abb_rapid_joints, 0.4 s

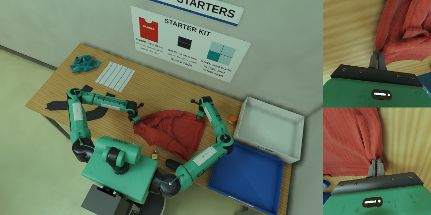R joints 89 35 -108 69 101 -78 -58, 691 -284 858, -13 2 -99, 99 -1 -13, 4. L joints 81 45 -100 119 80 -74 45, 463 152 857, -5 -10 -99, -49 -86 11, 4. Torso joints 633. Base. Camera -90 -242 2303, 45 16 -88, 37 -93 3
T_ROB_R: MoveAbsJ [89.0,35.0,-108.5,69.0,101.3,-77.6,-57.7], vmax, fine, tool0;
T_ROB_R: g_MoveTo 3.9;
T_ROB_L: MoveAbsJ [81.0,45.1,-100.2,119.2,80.2,-74.0,45.3], vmax, fine, tool0;
T_ROB_L: g_MoveTo 4.0;
Set_torso [632.7];
Set_base [0.0,0.0,0.0];

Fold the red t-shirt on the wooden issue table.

T_ROB_R: MoveAbsJ [92.3,39.4,-107.2,77.2,99.0,-78.3,-53.5], vmax, fine, tool0;
T_ROB_R: g_MoveTo 3.4;
T_ROB_L: MoveAbsJ [85.9,44.9,-99.7,121.1,81.3,-80.2,38.4], vmax, fine, tool0;
T_ROB_L: g_MoveTo 1.3;
Set_torso [638.4];
Set_base [0.0,0.1,0.0];
